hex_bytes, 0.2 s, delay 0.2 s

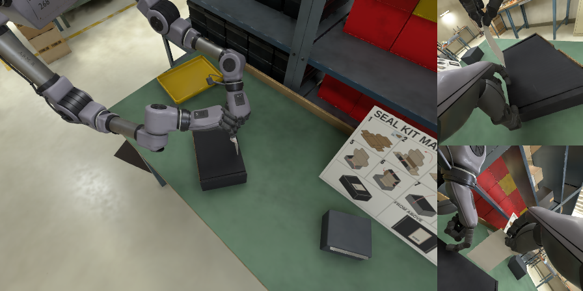R -4 635 447, 61 79 -9, 78 -58 23, 0, tips 15 48 122, 21 58 124, 5 57 124, -11 54 122, -30 55 109. L 1 761 558, -14 99 -5, -31 0 95, 31, tips 16 -15 109, 24 -78 111, 5 -44 74, -11 -40 66, -27 -37 60. Base. Camera 841, -5 85 52, 100 6 0

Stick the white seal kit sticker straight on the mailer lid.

800800800800800800FFF8008008008008008008008008008008008008008008008028018087FF80181BABD7F27FC806800800800800800800800800800800800800800800800
